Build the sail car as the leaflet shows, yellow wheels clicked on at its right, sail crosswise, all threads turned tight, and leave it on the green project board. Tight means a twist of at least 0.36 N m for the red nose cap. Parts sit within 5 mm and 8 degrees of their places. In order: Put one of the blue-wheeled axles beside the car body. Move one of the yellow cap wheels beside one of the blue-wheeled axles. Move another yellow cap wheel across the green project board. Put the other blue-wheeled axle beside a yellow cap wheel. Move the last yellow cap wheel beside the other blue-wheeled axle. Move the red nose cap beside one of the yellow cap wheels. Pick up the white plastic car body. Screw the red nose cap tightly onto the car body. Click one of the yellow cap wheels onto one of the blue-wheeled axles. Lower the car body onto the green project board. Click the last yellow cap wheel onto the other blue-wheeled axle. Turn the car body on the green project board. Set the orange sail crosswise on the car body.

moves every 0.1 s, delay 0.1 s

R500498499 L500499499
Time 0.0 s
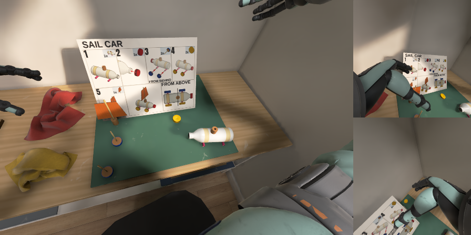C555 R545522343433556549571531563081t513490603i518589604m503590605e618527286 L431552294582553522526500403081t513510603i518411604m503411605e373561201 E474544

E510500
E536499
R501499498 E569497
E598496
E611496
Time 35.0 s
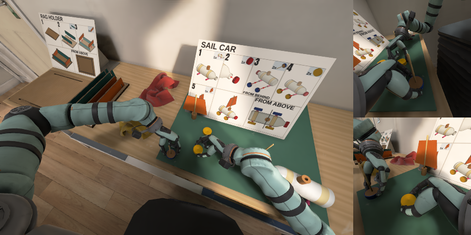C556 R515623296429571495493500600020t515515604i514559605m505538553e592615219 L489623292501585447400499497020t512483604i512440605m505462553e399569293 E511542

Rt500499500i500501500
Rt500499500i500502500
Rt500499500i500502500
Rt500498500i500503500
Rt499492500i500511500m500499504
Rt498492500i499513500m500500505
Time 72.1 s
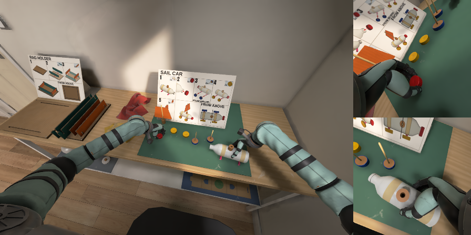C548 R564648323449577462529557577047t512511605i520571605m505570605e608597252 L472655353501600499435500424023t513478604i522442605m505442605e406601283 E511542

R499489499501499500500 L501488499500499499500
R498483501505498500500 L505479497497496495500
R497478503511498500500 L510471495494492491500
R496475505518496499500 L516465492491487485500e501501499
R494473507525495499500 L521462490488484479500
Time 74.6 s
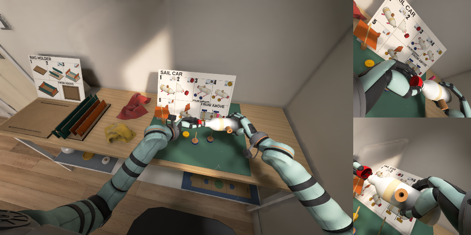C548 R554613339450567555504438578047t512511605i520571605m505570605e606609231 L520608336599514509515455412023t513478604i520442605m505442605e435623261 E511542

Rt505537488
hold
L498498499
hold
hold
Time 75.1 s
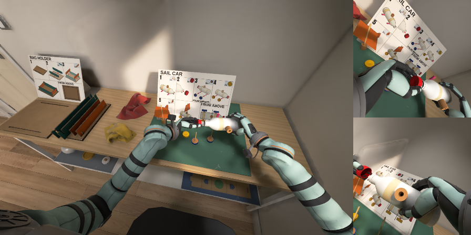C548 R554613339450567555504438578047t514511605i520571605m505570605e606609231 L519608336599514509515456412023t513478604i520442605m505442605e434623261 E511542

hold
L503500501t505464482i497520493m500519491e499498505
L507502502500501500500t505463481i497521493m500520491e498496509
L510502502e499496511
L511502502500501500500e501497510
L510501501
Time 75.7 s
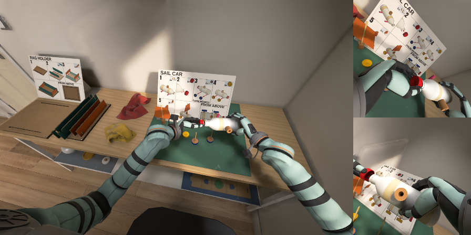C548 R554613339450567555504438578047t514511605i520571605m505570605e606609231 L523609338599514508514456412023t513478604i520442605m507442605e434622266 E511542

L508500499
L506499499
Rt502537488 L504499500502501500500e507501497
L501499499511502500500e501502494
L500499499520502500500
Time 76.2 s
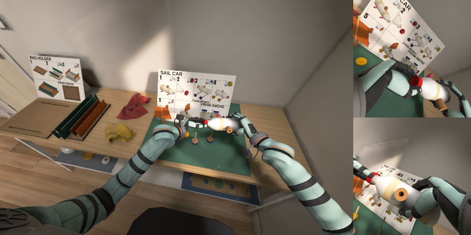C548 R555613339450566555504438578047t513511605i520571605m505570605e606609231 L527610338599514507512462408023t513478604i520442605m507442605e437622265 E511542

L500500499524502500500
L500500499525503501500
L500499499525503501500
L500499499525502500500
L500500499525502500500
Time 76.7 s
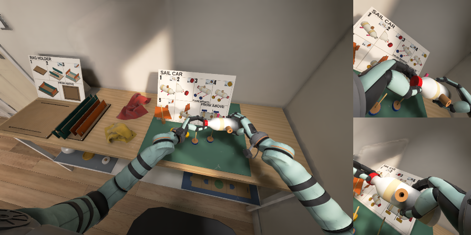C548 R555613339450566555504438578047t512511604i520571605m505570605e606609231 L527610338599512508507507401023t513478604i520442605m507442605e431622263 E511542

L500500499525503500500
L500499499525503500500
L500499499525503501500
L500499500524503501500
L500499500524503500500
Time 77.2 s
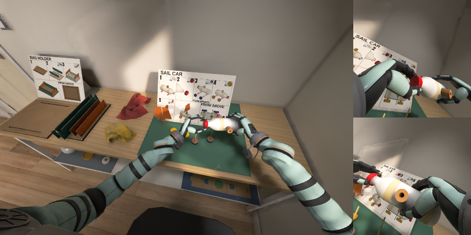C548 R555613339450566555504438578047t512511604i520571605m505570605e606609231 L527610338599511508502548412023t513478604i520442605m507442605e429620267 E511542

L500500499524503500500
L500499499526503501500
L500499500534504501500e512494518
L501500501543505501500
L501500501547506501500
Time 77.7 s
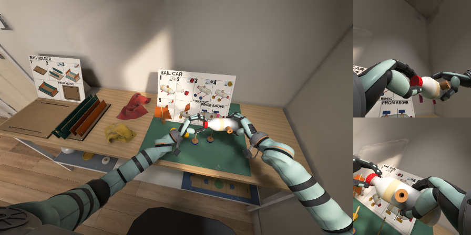C548 R555613339450567555504438578047t511511604i520571605m505570605e606609231 L527611338599508507495591459023t513478604i520442605m507442605e434617275 E511542

L500499501548506502500
L501498501547506502500
L501498501547506502500
L501498501546506502500
Rt506538488i499480497m499481496 L501497501546505502500
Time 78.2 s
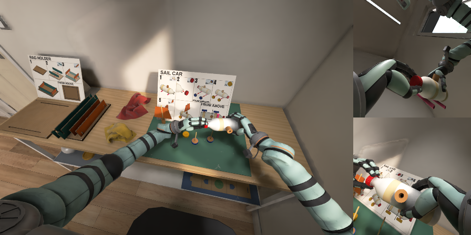C548 R554613339450567555504438578047t511511604i520571605m505570605e606609230 L527611338600507503492589545023t513478604i520442605m507442605e443603294 E511542

L500497501546505502500
L500497501546506502500
L501496501546506502500
L501496500546505502500
L501496500545505502500
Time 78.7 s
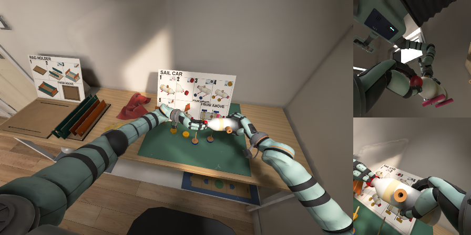C548 R554613339450566555504438578047t512511604i521571605m504570605e606609230 L527611339600509500497532595023t514478604i520442605m507442605e443590305 E511542

L500496500545505502500
L501496500545505502500
L501496499544505502500
L501496499543505502500
L501496499543505501500
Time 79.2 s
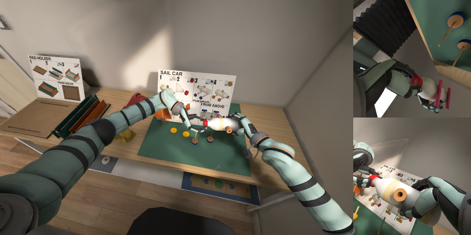C548 R555613339450566555504438578047t513511605i520571605m504570605e606609230 L527610339599513500506451587023t514478604i520442605m507442605e432582308 E511542

L501496498543505501500
L501497498543505501500e483494499
L501497498542505501500
L501497498541504502500
L501497498541504502500
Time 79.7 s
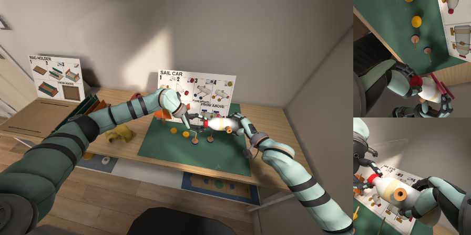C548 R555613339450566555504438578047t513511605i520571605m504569605e606609230 L527610339599516503515402516023t513478604i520442605m507442605e422579308 E511542

L501498498540505501500
L501498498532504501500
L501498498523502500500
L501498499512501500500
hold
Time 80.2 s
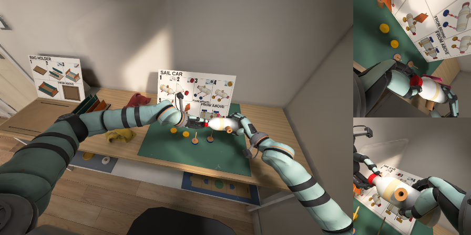C548 R555613339450566555504438578047t513511605i520571605m504570605e606609230 L527609338599515504516407466023t513478604i520442605m507442605e418578307 E511542

hold
Rt502538488 Lt503471488i498515495m498516493
Lt501489497i499505499m499506498
Lt500501500i500499500m500499500
Lt500501500
Lt500501500i500498500m501498500
Lt501501500i500498500m501498500
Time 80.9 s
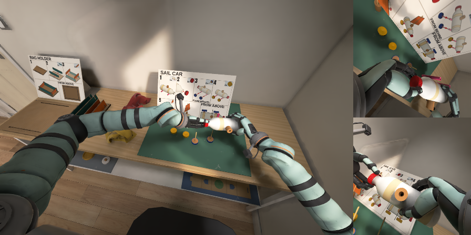C548 R555613339450566555504438578047t513511605i520571605m504570605e606609230 L527609338599516504516408464028t513481604i520440605m507440605e418578307 E511542

Lt501506500i500494500m500495500
Lt500512500i500490500m499488500
Li500490500
Lt499507500i500494500m499494500
Lm499499500
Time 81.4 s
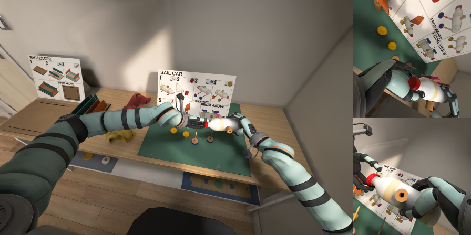C548 R554613339450567555504438578047t512511605i521571605m504570605e606609230 L528609338599516505516408465051t513492604i520429606m506428605e418578307 E511542

hold
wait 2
L499501498501499497500t500496500i500502500m500503500
L499502496501498494500t500490500i500508500m500508500
Lt500487500i500512500m500512500
Lt500488500i500512500m500512500
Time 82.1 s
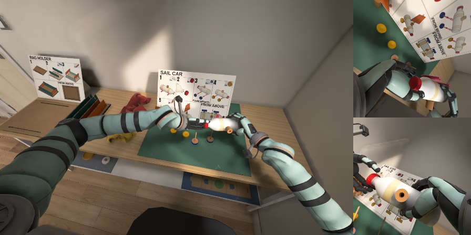C548 R554613339450567555504438578047t512511605i521571605m504570605e606609230 L527610338599510506512407464037t513485604i520436606m505436605e417581305 E511542

Lt500490500i500511500m500511500
Lt500498500i500506500m500503500
Lt501494499i499504499m500504499
Lt502477492i498510496m499510495
Lt504463483i497517493m499517492
Lt505460480i497520492m499519491
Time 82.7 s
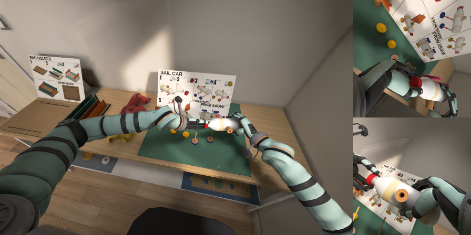C548 R554613339450567555504438578047t512511605i521571605m504570605e606609230 L527610338599510506512407464024t513479604i520443605m505442605e417581305 E511542

Li497522492m499521491
hold
hold
Lm504520490
hold
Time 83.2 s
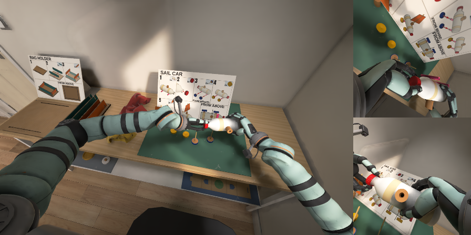C548 R554613339450567555504438578047t512511604i521571605m504570605e606609230 L527610338599510506512407464022t515478604i520443605m501444605e417581305 E511542

Lt501466483i497520492m503518491
Lt499469487i497517494m498515494
Lt500470488i497516495
R500498499499499500500
R500498500494499500500
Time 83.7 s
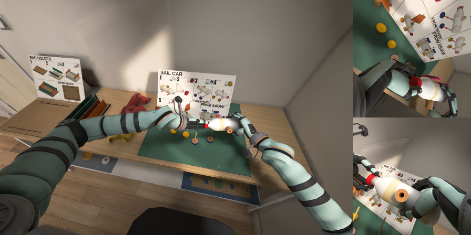C548 R554613339450567555504438578047t512511605i521571605m504570605e607608231 L527610338599510506512407464024t512479604i520444605m505443605e417581305 E511542

R499498500487499500500i497479497m501481495
R499497501481498499500 Lt503469487
R499496502476497498500e517471530 Lt503467486i498517494m499516493
R499496502474497498500 Lt503466485i497518493m499517492
R499497501475497499500 Lt503465484i497519493m500518492
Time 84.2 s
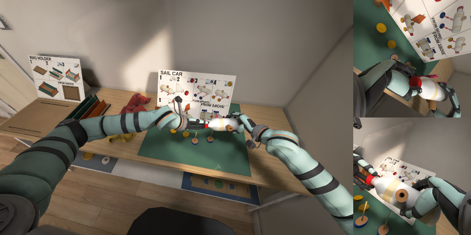C548 R554613339450583525499471596047t512511604i520571605m506570605e614597243 L527610338599511507512407465023t513479604i521444605m504443605e417581305 E511542

R500497501477498499500
R500496501478498498500 Lt502463482i497519493m500518492
R500497501479497498500 Lt500462481i497520492
R499497501480497499500
R499498501481498499500t505538488m499481495 Lt497462481
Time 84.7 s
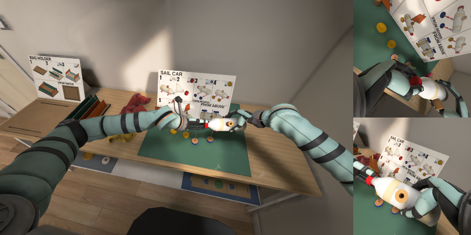C548 R554613339451587492496507600047t512511604i520571605m506570605e615583257 L528610338599510506512407465022t518479604i519444605m503445605e417581305 E511542

R499498501482498499500 Li498521492m502517492
R499498501484498499500 Lt495462480m502517491
R499498500485498499500 Lt493462481m501517492
R500498500488498499500 Lt490462481m500515493
R500498499492499499500
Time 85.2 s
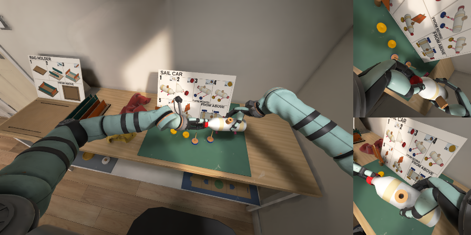C548 R554613339453581465493536593047t512511605i520571605m505570605e611576267 L527610337599511506512407465021t523478604i517444605m504446604e417581305 E511542

R500498499
Lt487463481i500521492
Lt486463481m500514493
Lt485464482i500520493m500513494
R499498499497499500500
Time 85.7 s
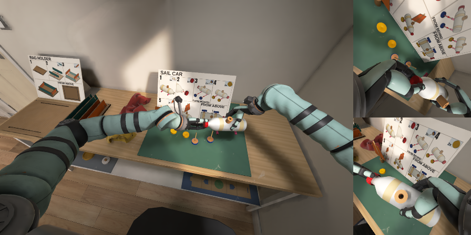C548 R554612339454580462493540591047t512511605i520571605m506570605e610575268 L527610337599510506512407466021t522479604i518444605m505446604e417581305 E511542

R499499499494499500500 Lt485465483i500519493
R499499499492499500500
R499499500490499500500 Lt487466484i498518493m500513494
R499498500488499500500 Lt487467485i497517495m500513495
R500498499490499499500 Lt488469486i497516495m500512495
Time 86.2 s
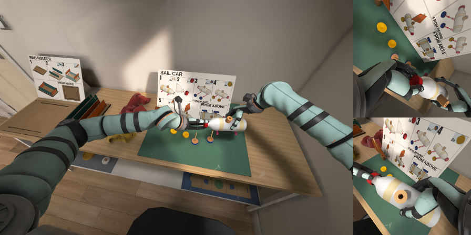C548 R554613339454574450492552585046t512511605i520570605m506569605e607572273 L527610337599510506512407466023t517479604i521443606m505445605e417581305 E511542

R500498499494499499500
R500499499497499500500
R500498498
hold
Lt488467485i497518494m500513494
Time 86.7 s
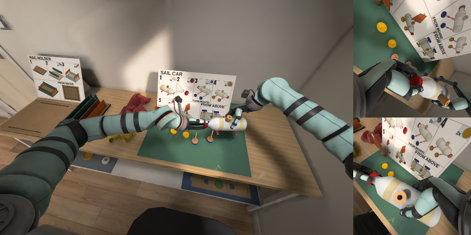C548 R554612339455572448492555583046t512511605i519570605m506569605e606571274 L527610337599510506512407466023t516479604i521442606m505445605e417581305 E511542

hold
R499499498504500500500
R500498497510501501500
R500498496517501502500
R500498496522502501500
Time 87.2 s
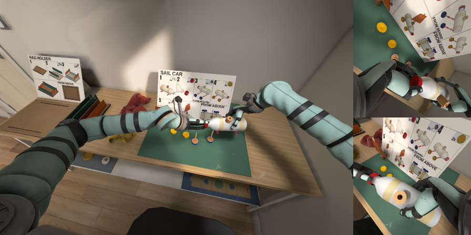C548 R554613339454580461493540591046t512511605i519570605m506569605e610575268 L528610337599510506512407466023t512479604i521443606m506443605e417581304 E511542

R500498496520502501500
R500498497514501501500 Lt495467485i497518494m499517493
R500498498506500501500
R499499499501500501500t506538488i499480497m498482496 Lt500468486
hold
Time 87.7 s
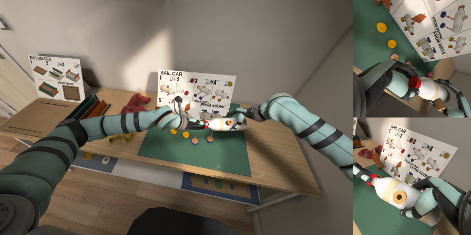C548 R554613339452586482494517598046t512511605i520570605m505569605e615580260 L528610338599511506512407465022t505478603i521444605m505442606e417581305 E511542

Lt501470487i497515494
hold
Lt502470488i497515495
Lt500484495i498508498m500509497
Lt499500500i500500501m500501500
Lt499501500i500499500m500499500
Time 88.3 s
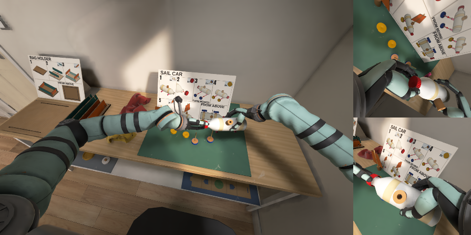C548 R554613339452586482494518598046t512511605i520570605m504569605e615580260 L527610338599510506512407465025t508480604i522443606m505442606e417581305 E511542

Lt498501500i500499500m500498500
Lt498501499i500499499m500497500
Lt499501499i500498500m500497500
Lt502508500i499492500m500492500
Lt504512500i500485499m500488499
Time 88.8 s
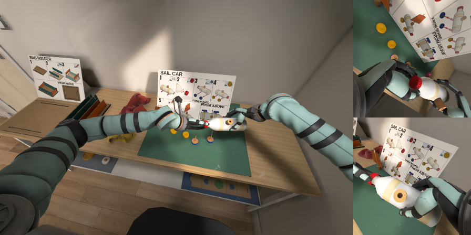C548 R554613339452586481494518598046t514511605i520570605m504569605e615580260 L527610338599510506512407464032t506483603i522439606m505437606e417581305 E511542

Lt505512501i499486500m500489500
R500498499501500500500 Lt504507501i499492500m500494500
Lt503503501i499498500m500498500
Lt502501500
Rt502538487m500483496
L499499499498499500500
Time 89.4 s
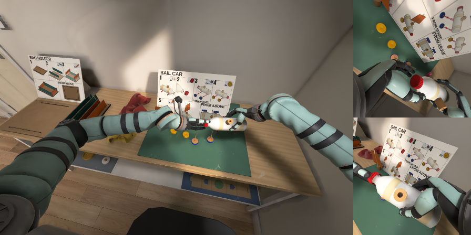C548 R554613339452586482494518598046t514511605i520570605m504569605e615580260 L527610338599510507512407465054t512494604i520427605m505427605e417582305 E511542

L497498499495499499500
L496498499490499499500
L494498499484498499500
L491497499477498499500e498497501
L489497499470497499500
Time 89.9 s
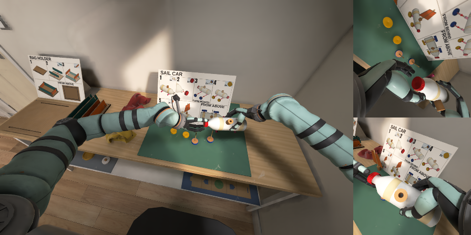C548 R554612339452586482494518598046t513511604i520571605m504569605e615580260 L524610337599511507511401495055t512494604i520427605m505427605e416580305 E511542

L487497498464496498500
L487497499458496497500
L488497499453496497500
L489498499453494496500
L490499500457492493500
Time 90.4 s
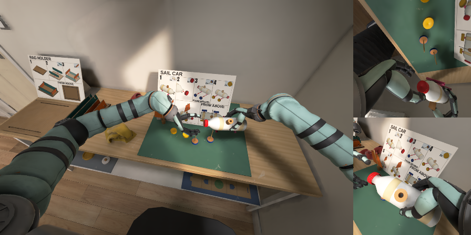C548 R554612339452586482494518598046t513511604i520571605m504569605e615580260 L518609337599511508503424564055t512494604i520427605m505427605e417582304 E511542

L490501502465488489500
L490503503473482486500
Rt502537488 L490504503480478485500
L491504504484476484500
L491505505485475484500
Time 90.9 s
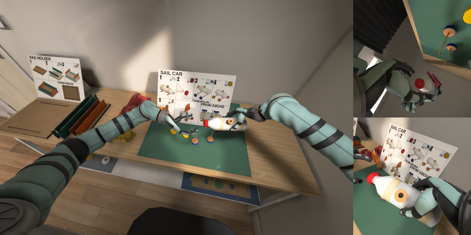C548 R554612339452586482494518598046t512511604i520570605m504569605e615580260 L513611341592495539462467586055t512494604i520427605m505427605e413598292 E511542

L491506505484474485500e499537459
L492508505482474487500
L492509505480475488500
L493509505479476489500
L493509506478477490500
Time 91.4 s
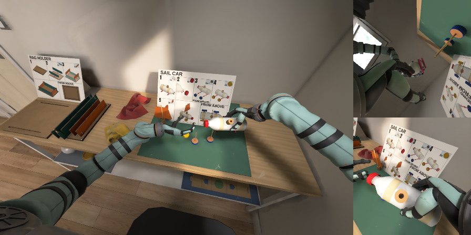C548 R554612339452586482494518598046t512511604i520570605m504569606e615580260 L508616346563498578423509563055t512494604i520427605m505427605e414613272 E511542

L493509506478477490500
L493509506477477491500
L494508506476478492500
L493507507475479493500
L492507508474481493500
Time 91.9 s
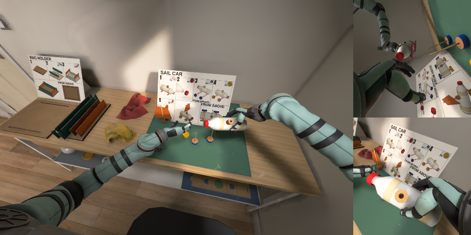C548 R554612339452586482494518598046t512511604i520570605m504569606e615580260 L503622351529530591410542515055t512494604i520427605m505427605e410611273 E511542

L491508509473482494500
L492509509472482496500
L492509509471483496500
L492511509470484496500
L491513510470486497500
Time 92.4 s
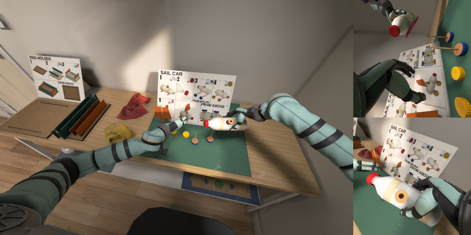C548 R554612339452586482494518598046t512511604i520570605m504569606e615580260 L497631356506576565420542457055t512494604i520427605m505427605e409602285 E511542

L491515511469488499500
L490518512468489499500
L491519512468489499500
L491517511470490499500
L493514509475492499500
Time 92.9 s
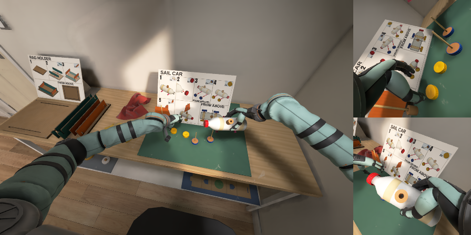C548 R554612339452586482494518598046t512511604i520570606m504569606e615580260 L492642361499599514433510427055t512494604i520427605m505427605e414592297 E511542

L495509506482494500500
L497504503490497500500
L498500500496499500500
hold
hold
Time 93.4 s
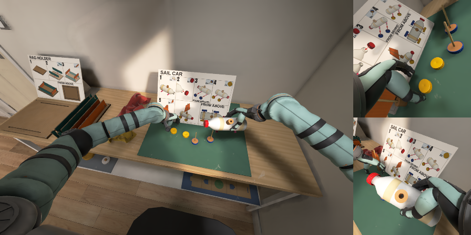C548 R554612339452586482494518598046t512511604i520570606m504569606e615580260 L491644362499600500436500423055t512494604i520427605m505427605e417589301 E511542

L500499499
R497497499503501500500 L500501499
R494494498507501500500 L500505499
R490492496514502501500 L499509499500500499500
R484491496522503501500e497526481 L499514499
R480494495528502501500 L500516499
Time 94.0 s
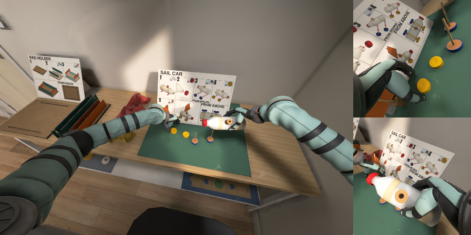C548 R550610338451587501497497600046t512511604i520570606m504569606e615585255 L491649362500600500436500423055t512494604i520427605m505427605e419591300 E511542

R478499495532501502500 L500515500
R477504495533501502500 L500511500
R477509495533500500500 L500506499
R478515495533499499500 L499502499
R479521496531499498500
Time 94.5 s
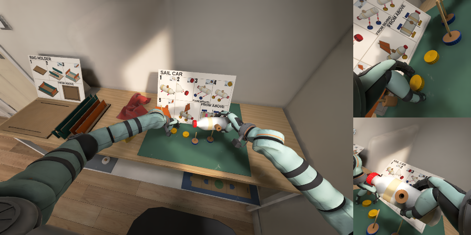C548 R538613338449570550498441581046t511511604i520570606m504569606e602610237 L491655362500600500436500423055t512494604i520427605m505427605e421593299 E511542

R482525496525499497500 L500499499
R487526497518499498500
R492521498510499499500
R497514498504500499500
R499507499
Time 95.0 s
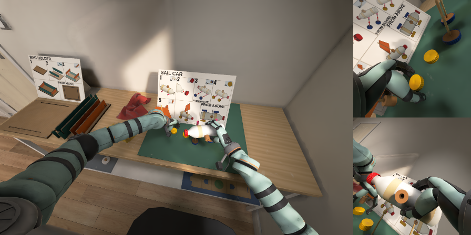C548 R533624338451555568494420560046t511511604i520570606m504569606e588620229 L491655363500600500436500423055t512494604i520427605m505427605e421593299 E511542

R500502499
hold
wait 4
L501499499
hold
hold
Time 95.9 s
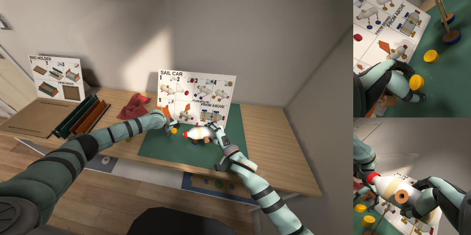C548 R533625338451555568494421560046t511511604i520570606m504569606e588620229 L491655363500600500436500423054t512494604i520427605m505428605e421593299 E511542

hold
Lt500494500i500505500m500505500
hold
Li500505500
Lt500495500i500505500m500505500
Lt500496500i500505500m500505500
Lt500496500i500505500m500505500
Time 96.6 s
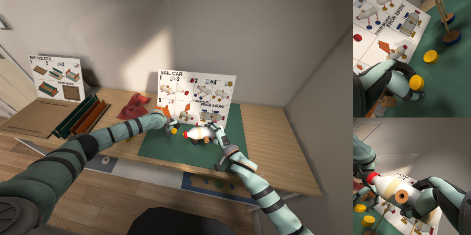C548 R533625338451555568494421560046t511511604i520570606m504569606e588620229 L492655363500600500436500423040t512487604i520435605m505435605e421593299 E511542

Lt500496500i500505500m500505500
L500499499t500496500i500505500m500505500
Lt500496500i500505500m500505500
Rt505537488m500482495 Lt500496500i500505500m500505500
Lt500499500i499501500m501500500
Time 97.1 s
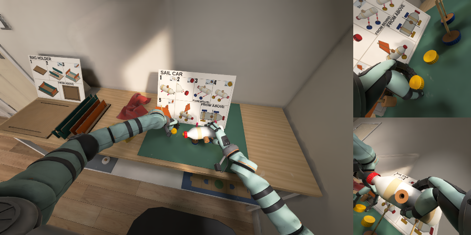C548 R533625338451555568494421560046t512511604i520570606m504569606e588620229 L492655363500600500436500423033t512486605i521441606m505440605e421593299 E511542

Lt501485497i499506498m500505498
Lt503472492i498512497m500511496
Lt504463486i498517494m499516493
Lt504465487i498517495
Lt504465487i498519494m499518493
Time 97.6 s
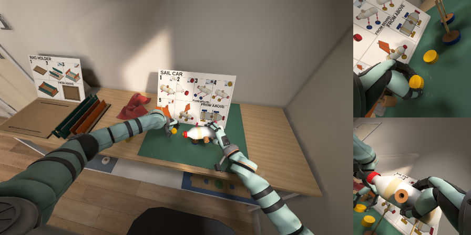C548 R533625338451555568494421560046t512511604i520570606m504569606e588620229 L491655363500600500436500423029t512483604i521441605m505441605e421593299 E511542

hold
Li497519494
hold
L500496499
L500492499500501499500
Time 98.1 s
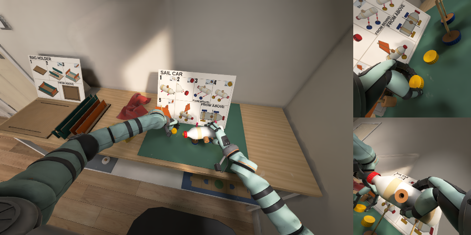C548 R533625338451555568494421560046t512511604i520570606m504569606e587620229 L492654362500600500436500423029t512483604i521442605m505441605e421593299 E511542

L506483500498502498500
L515474503496504497500
L525468506494508495500
L534465508492511492500
L534469508492510492500
